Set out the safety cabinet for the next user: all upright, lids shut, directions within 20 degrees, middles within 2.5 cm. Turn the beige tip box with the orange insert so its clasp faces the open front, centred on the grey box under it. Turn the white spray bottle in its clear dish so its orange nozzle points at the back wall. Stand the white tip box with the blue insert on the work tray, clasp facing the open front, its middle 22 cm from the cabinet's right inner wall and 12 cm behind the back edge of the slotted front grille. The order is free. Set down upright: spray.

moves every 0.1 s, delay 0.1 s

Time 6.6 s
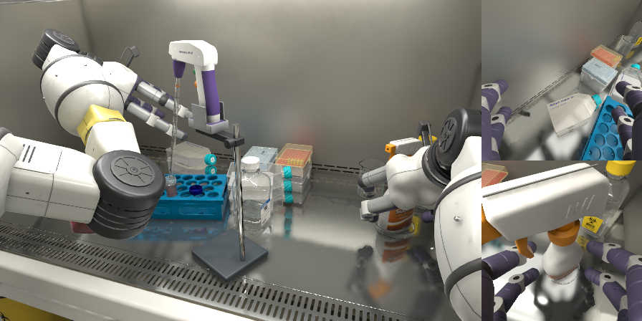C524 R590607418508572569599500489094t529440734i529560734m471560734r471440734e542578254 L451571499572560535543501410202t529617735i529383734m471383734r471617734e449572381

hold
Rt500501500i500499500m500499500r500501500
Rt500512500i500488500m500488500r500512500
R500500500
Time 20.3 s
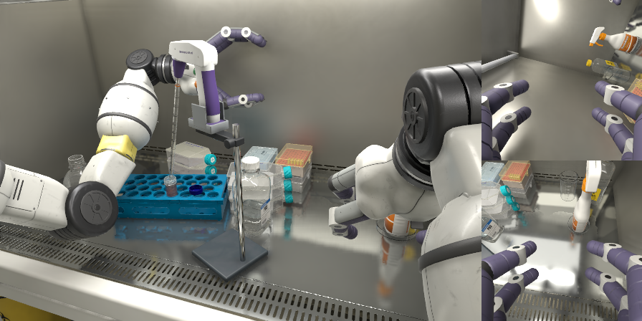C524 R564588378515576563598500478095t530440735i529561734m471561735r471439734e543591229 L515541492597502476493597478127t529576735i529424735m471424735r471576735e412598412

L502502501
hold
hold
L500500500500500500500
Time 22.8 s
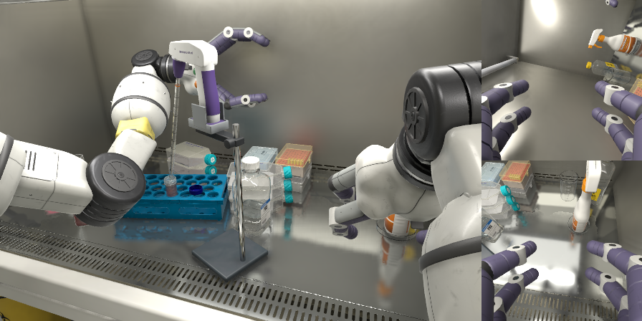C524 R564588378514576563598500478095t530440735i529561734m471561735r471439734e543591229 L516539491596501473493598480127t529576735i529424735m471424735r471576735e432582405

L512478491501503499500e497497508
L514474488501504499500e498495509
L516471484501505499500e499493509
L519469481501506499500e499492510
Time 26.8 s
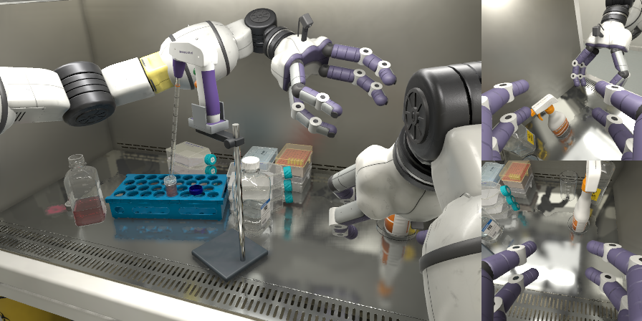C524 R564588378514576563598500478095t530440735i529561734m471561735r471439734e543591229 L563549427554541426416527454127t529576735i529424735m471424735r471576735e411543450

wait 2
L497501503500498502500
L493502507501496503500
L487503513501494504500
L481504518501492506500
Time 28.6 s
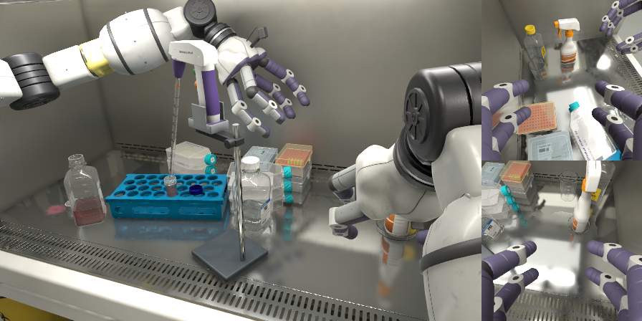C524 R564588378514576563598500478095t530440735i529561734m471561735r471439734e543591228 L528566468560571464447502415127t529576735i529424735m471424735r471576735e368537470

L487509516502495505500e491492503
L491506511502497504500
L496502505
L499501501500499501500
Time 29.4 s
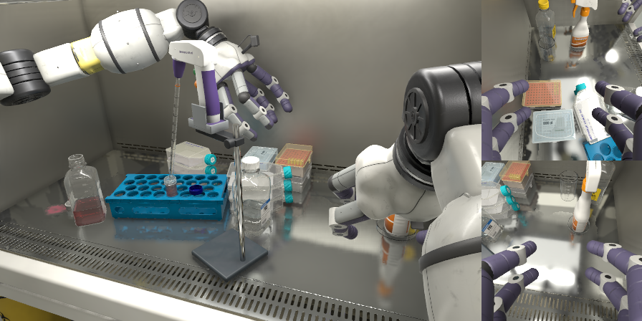C524 R564588378514576563598500478095t530440735i529561734m471561735r471439734e543591229 L521571477557577471456500410127t529576735i529424735m471424735r471576735e362535471

Le508518496
L501501500e510523494
Le511523493
Le511523492
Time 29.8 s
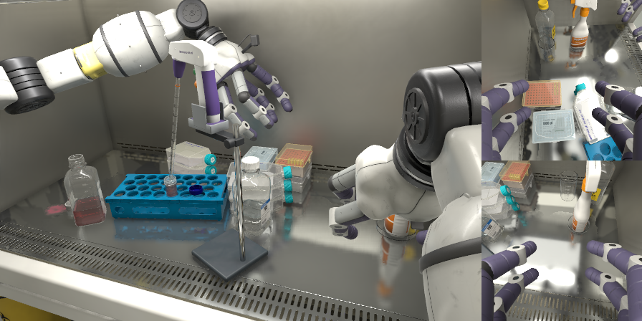C524 R564588378514576563598500478095t530440735i529561734m471561735r471439734e543591229 L521571477557577471455500410127t529576735i529424735m471424735r471576735e365541470

Le512524491
Le512522491
Le513522490
Le513519491
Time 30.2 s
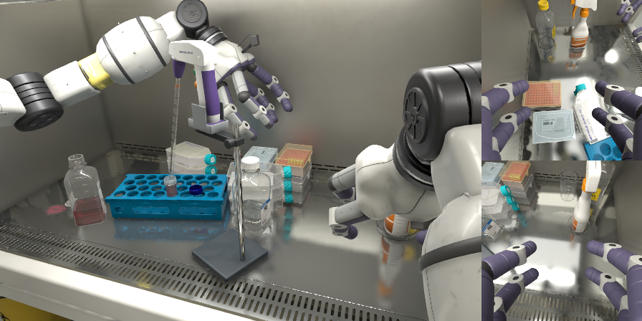C524 R564588378514576563598500478095t530440735i529561734m471561735r471439734e543591229 L521571477557577471455500410127t529576735i529424735m471424735r471576735e369550466

hold
hold
hold
hold
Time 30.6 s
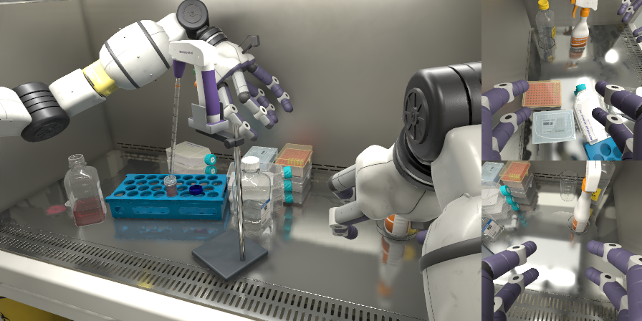C524 R564588378514576563598500478095t530440735i529561734m471561735r471439734e543591229 L522571477557577471456500410127t529576735i529424735m471424735r471576735e373555464

hold
L495505504
L488511508
L479521515
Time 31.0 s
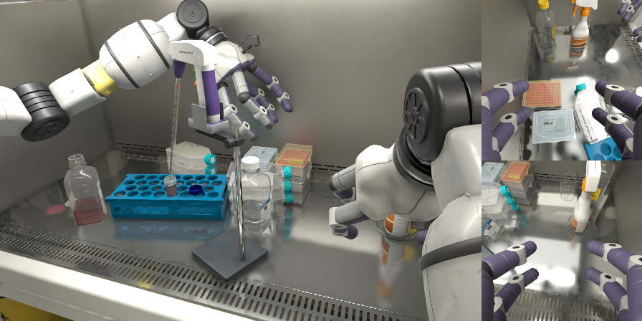C524 R564588378514576563598500478095t530440735i529561734m471561735r471439734e543591229 L521571477557577471456500410127t529576735i529424735m471424735r471576735e372555464

L474528519
L473532520
L477531518
L484529514
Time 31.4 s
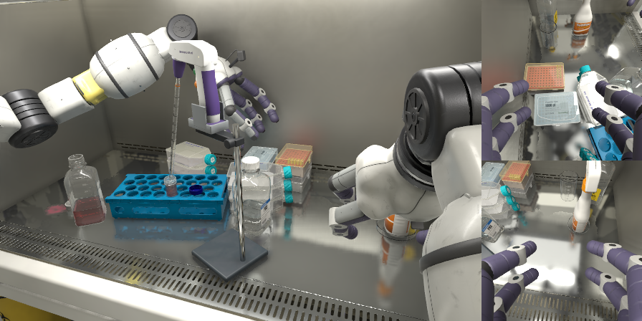C524 R564588378514576563598500478095t530440735i529561734m471561735r471439734e543591229 L511582484557577471456500410127t529576735i529424735m471424735r471576735e362560464

L491525509
L497521504
L501516501
L505512498501500501500
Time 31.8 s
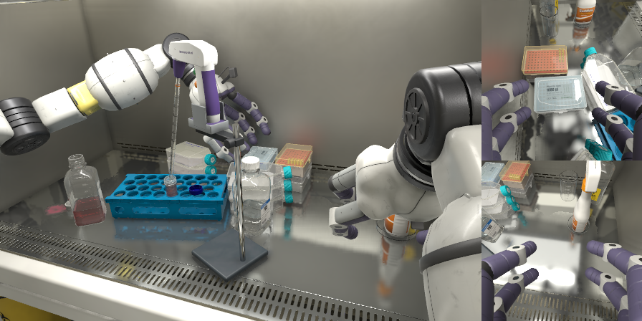C524 R564588378514576563598500478095t530440735i529561734m471561735r471439734e543591229 L506593489558576471455500411127t529576735i529424735m471424735r471576735e357564463

L509507497
L512503497
L512501497500500500500
L510500497
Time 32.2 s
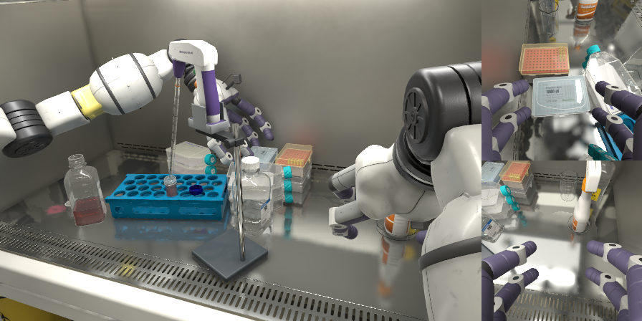C524 R564588378514576563598500478095t530440735i529561734m471561735r471439734e543591229 L510597488557577471455500411127t529576735i529424735m471424735r471576735e360566463

L507500498
hold
hold
hold
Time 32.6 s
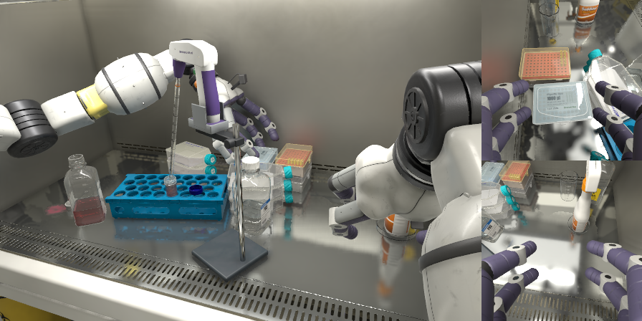C524 R564588378515576563598500478095t530440735i529561734m471561735r471439734e543591229 L513597487557577471455499411127t529576735i529424735m471424735r471576735e363565462

Lt500494500i500506500m500506500r500494500
Lt500497500i500504500m500504500r500496500
Lt500490500i500516500m500516500r500484500
Lt500479498i500530497m500530497r500470497
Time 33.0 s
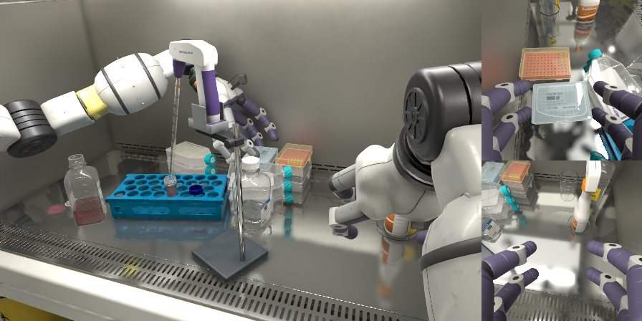C524 R564588378514576563598500478095t530440735i529561734m471561735r471439734e543591229 L513597487557577471455500411119t529573735i529428735m471427735r471573735e363565462

Lt500473496i500538494m500541494r500459494
Lt500483497i500525495m500538494r500462494
Lt500513502i500480503m500506500r500493500
Li500471505m500507500r500492500
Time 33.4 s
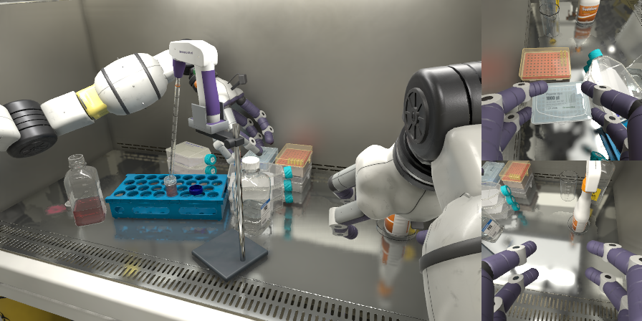C524 R564588378514576563598500478095t530440735i529561734m471561735r471439734e543591229 L513597487557577471455500411056t529546731i529464730m471430734r471570734e363565462

Lm500509500r500491500
Lm500511500r500489500
L500499500m500512500r500488500
L500496500m500513500r500486500
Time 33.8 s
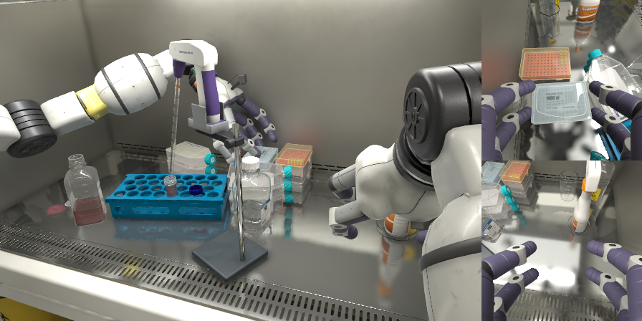C524 R564588378514576563598500478095t530440735i529561734m471561735r471439734e543591229 L513597487557577471455500411103t529565735i529436735m471429735r471571735e363565462

L498491500m500515499r500485499
L496482500m500516499r500484499
L495474501m500517499r500483499
L494469501m500518499r500482499
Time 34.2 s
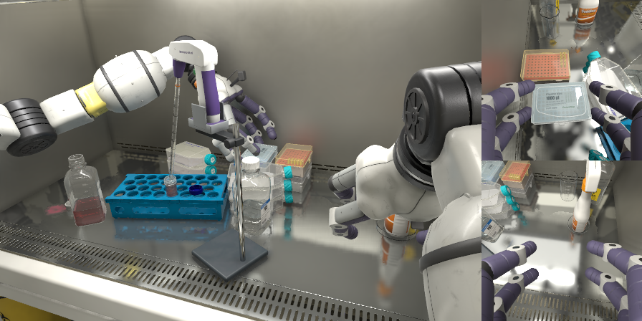C524 R564588378514576563598500478095t530440735i529561734m471561735r471439734e543591229 L512591487557577471455500411103t529565735i529436735m471429735r471571735e362563463

L493468502m500520499r500481499
L493467502m500521498r500480499
L494467502m500522498r500479498
L494470501m500523498r500478498
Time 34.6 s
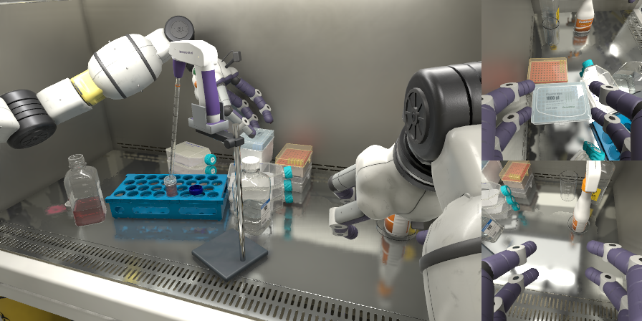C524 R564588378514576563598500478095t530440735i529561734m471561735r471439734e543591229 L509579488557577471455500410103t529565735i529436735m471429735r471571735e362559465

L495473501m500524498r500477498
L496481500m500525497r500476498
L498487500m500526497r500475498
L499494500m500527497r500473497
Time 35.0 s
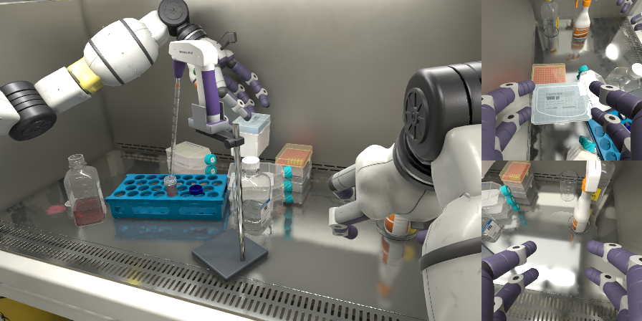C524 R564588378514576563598500478095t530440735i529561734m471561735r471439734e543591229 L507568488557577471455500411103t529565735i529436735m471429735r471571735e363554466

Lm500528497r500472497
L500500500m500529497r500471497
Lm500530497r500470497
Lm500531496r500469496
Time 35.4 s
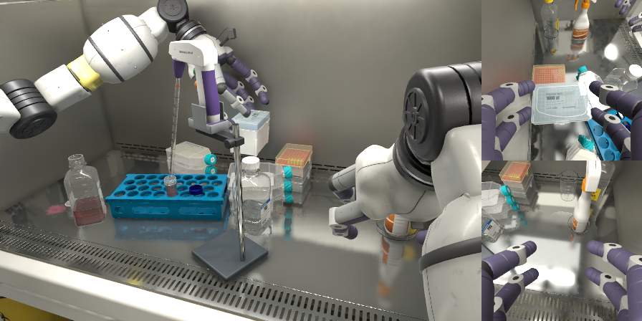C524 R564588378514576563598500478095t530440735i529561734m471561735r471439734e543591229 L507567488557577471455500411103t529565735i529436735m471430735r471570735e363554466

L502497498m500532496r500468496
L505495494m500533496r500467496
L511492489m500534496r500466496
L517491484500499500500m500535495r500465495
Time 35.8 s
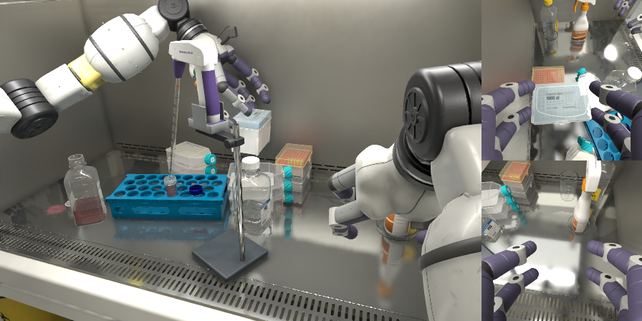C524 R564588378514576563598500478095t530440735i529561734m471561735r471439734e543591229 L508565487557577471455500411103t529565735i529436735m471430735r471570735e364553466

L525490478500498500500m500536495r500464495e517495498
L530492474501498500500m500537495r500463495
L533495472501498500500m500538494r500462494
L534498472500497500500m500539494r500461494
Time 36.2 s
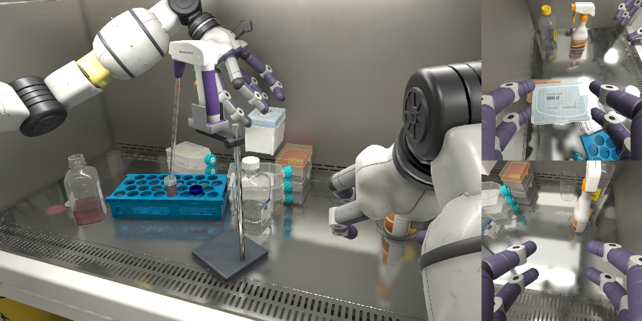C524 R564588378515577563598500478095t530440735i529561734m471561735r471439734e543591229 L519562477557577473457500410103t529565735i529436735m471430735r471570735e371552465

L531498475500497499500m500540494r500460494
L524499480500498499500m500541494r500459494
L516499486m500542493r500459493
L511500491500499499500m500543493r500458493
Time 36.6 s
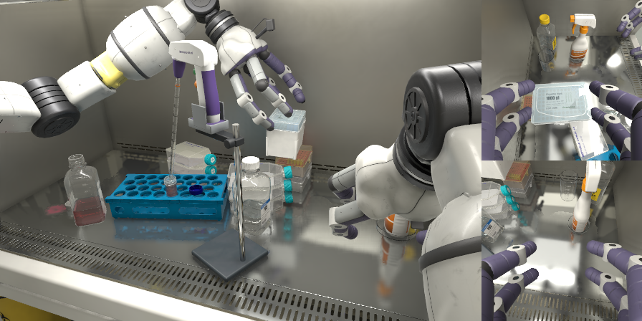C524 R564588378514577563598500478095t530440735i529561734m471561735r471439734e543591229 L531562467558577475461500408103t529565735i529436735m471430735r471570734e381552462

Lm500544492r500457493
L501499499m500545492r500456493
Lm500546492r500455492
Lm500547492r500454492
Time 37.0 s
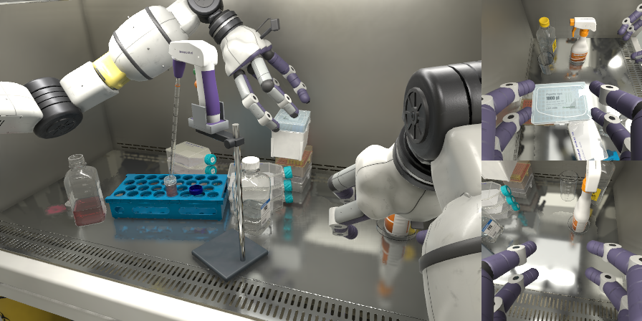C524 R564588378514576563598500478095t530440735i529561734m471561735r471439734e543591229 L533561466559577476461500408103t529565735i529436735m471430734r471570734e383553461

Lm500548491r500453492e496497502
Lm500549491r500452491e492489506
Lm500550490r500451491e488483509
Lr500450491e487480510
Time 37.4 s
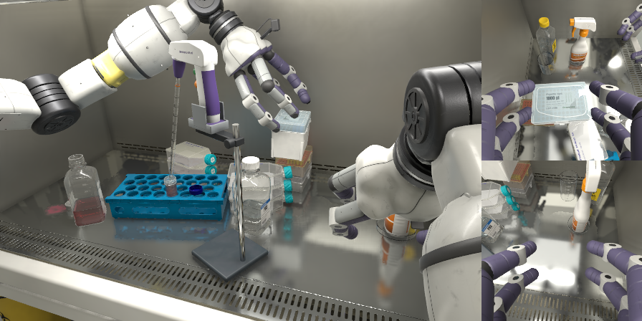C524 R564588378514576563598500478095t530440735i529561734m471561735r471439734e543591229 L533561466559577476461500408103t529565735i529436735m471430734r471570734e382550462

Lm500551490r500450490e487478510
Lm500552489r500449490e486476510
L499499500m500553489r500448489e488476509
Lm500554489r500447489e488477508
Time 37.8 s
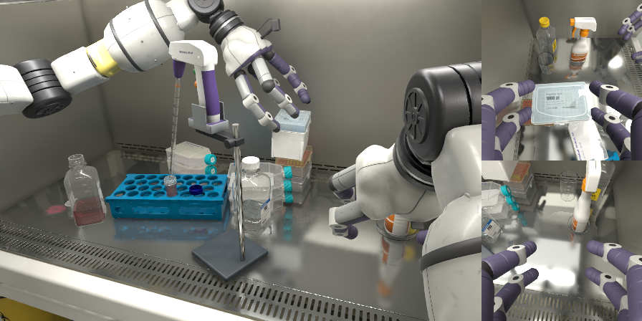C524 R564588378514576563598500478095t530440735i529561734m471561735r471439734e543591228 L533562465559577476462500408103t529565735i529436735m471430734r471570734e377541466

Lr500446489e491481506
Lm500555489
Lr500445489
hold
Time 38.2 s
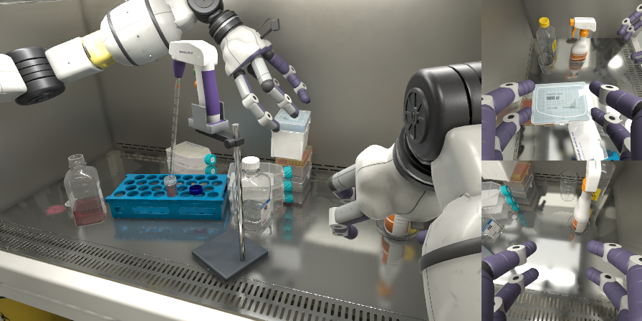C524 R564588378514576563598500478095t530440735i529561734m471561735r471439734e543591229 L533561465559577475461500408103t529565735i529436735m471430734r471570734e373534469

hold
L501500500
L504500497500499500500
L509501492500498500500
L518502485500497500500
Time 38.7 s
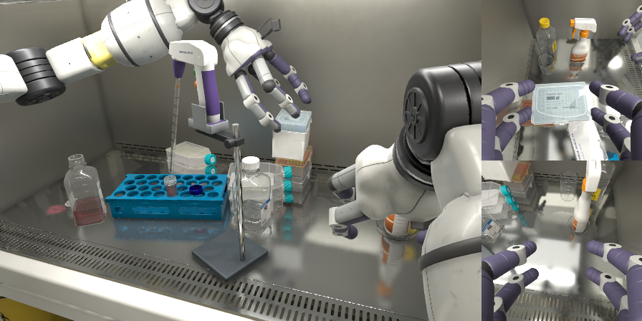C524 R564588378514576563598500478095t530440735i529561734m471561735r471439734e543591229 L534562465559577476462500407103t529565735i529436735m471430734r471570734e373534469

L526503479500495500500
L533505473500494500500e523497493
L535507471500493500500
L531513474501494499500
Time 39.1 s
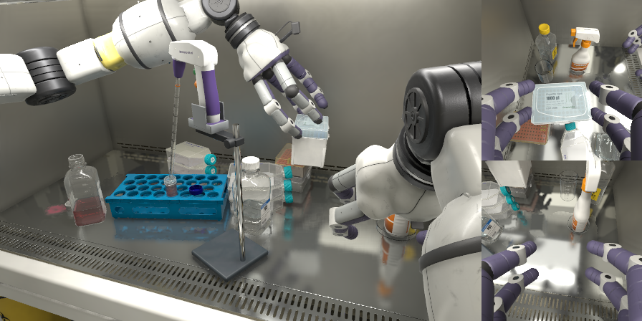C524 R564588378515577563598500478095t530440735i529561734m471561735r471439734e543591229 L546564456560577480469499405103t529565735i529436735m471430734r471570734e381534466

L526522478501496499500
L518532485500498499500
L512537490500499499500
L506540493
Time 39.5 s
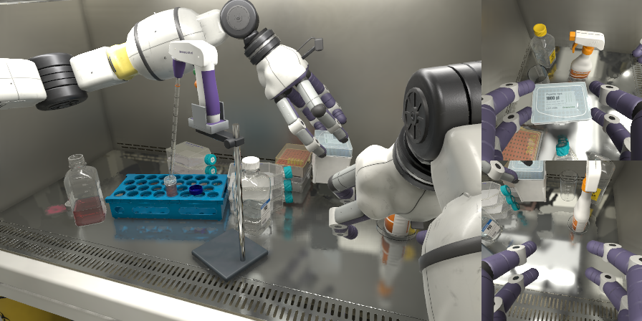C524 R564588378514577563598500478095t530440735i529561734m471561735r471439734e543591229 L556574448561577483474500403103t529565735i529436735m471430734r471570734e390537462

L504539494e497518497
L502534497e496515498
L501529499e496514498
L500524500e496510499
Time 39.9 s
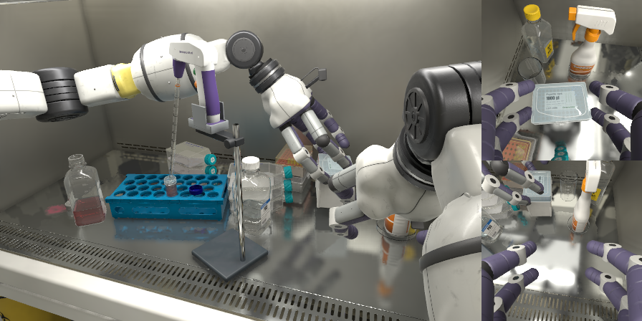C524 R564588378514576563598500478095t530440735i529561734m471561735r471439734e543591229 L558589445562577484474500403103t529565735i529436735m471430734r471570734e390544460

L500519500e497508499
L500510500
L499507500
hold
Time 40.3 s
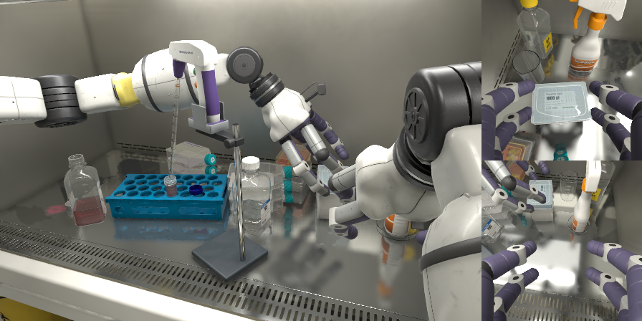C524 R564588378514576563598500478095t530440735i529561734m471561735r471439734e543591229 L558596445562577483474500403103t529565735i529436735m471430734r471570734e389548460

hold
L500501500
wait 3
Lt500512500i500487500m500543494r500457494
Lm500542494r500459494
Lt500509500m500540495r500460495
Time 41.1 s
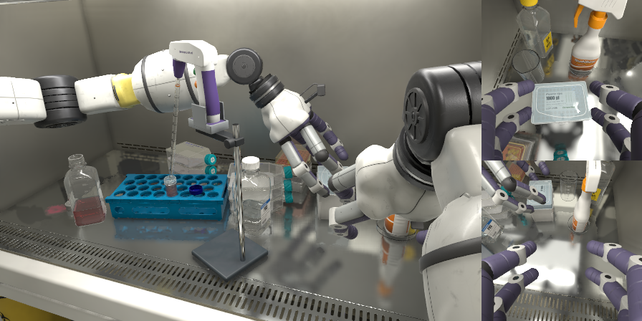C524 R564588378514576563598500478095t530440735i529561734m471561735r471439734e543591229 L558597445562577483474500403110t529568735i529433735m471430734r471570734e389549460

Lm500539495r500461495
Lm500538495r500463495
Lm500537496r500464496
Lm500535496r500465496
Lm500534496r500467496
Lm500533497r500468497
Lm500531497r500469497
Lm500530497r500471498
Lm500529497r500472498
Lm500527498r500473498
Lm500526498r500475498
Lm500525498r500476498
Lm500523498r500477499
Lm500522498r500479499
Lm500521499r500480499
Lm500520499r500481499
Lm500518499r500483499
Lm500517499r500484499
Lm500516499r500485500
Lm500514499r500486500
Lm500513500r500488500
Lm500512500r500489500
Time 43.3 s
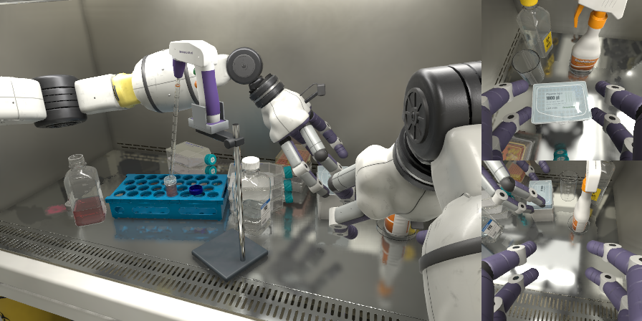C524 R564588378514576563598500478095t530440735i529561734m471561735r471439734e543591229 L558597445562577483474500403128t529577735i529423735m471429735r471571735e389549460

Lm500511500r500490500
Lm500509500r500491500
Lm500508500r500492500
Lm500507500r500494500
Lm500506500r500495500
Lm500505500r500496500
Lm500504500r500497500
Lm500503500r500498500
Lm500502500r500499500
Lm500501500
Lm500500499r500501500
Lm500499499
Lm500498500r500502500
L500498500m500498500r500503500
L500494500m500497500r500503500
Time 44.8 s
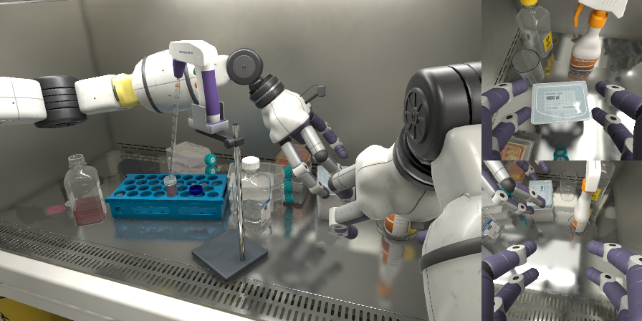C524 R564588378514576563598500478095t530440735i529561734m471561735r471439734e543591229 L558597445562577484474500403128t529577735i529423735m471426734r471574735e389549460

L500487500m500497500r500503500
L500480500500499500500
L499475501499497499500t500495500i500505500m500506500r500495500
L498475503497495497500m500505500r500495500
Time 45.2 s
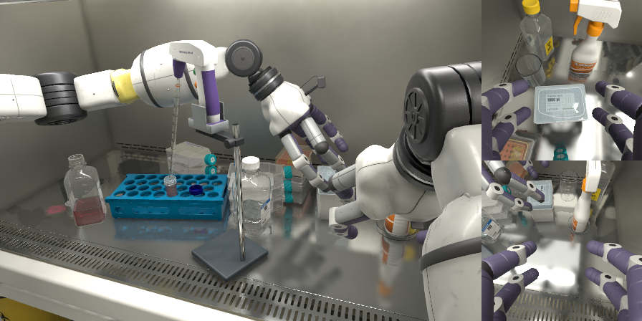C524 R564588378514576563598500478095t530440735i529561734m471561735r471439734e543591229 L558591445562577484476500403128t529577735i529423735m471424734r471577735e389547460

L496478507496492496500t500495500i500505500m500505500r500495500
L493484511496489494500t500496500i500505500m500503500r500496500
L490488515496487493500t500499500m500504500e474503509
L486491521496485494500t500491499i500515499m500516499r500485499e471503509
